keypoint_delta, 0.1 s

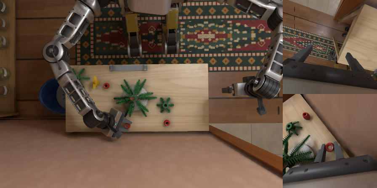R -90 991 -133, 54 81 -24, -41 0 -91, 26. L 379 914 29, 0 100 0, -100 0 -7, 110. Camera 1836, -3 100 1, 100 3 0

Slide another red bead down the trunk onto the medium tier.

R491455506489500476511500524 L500500500
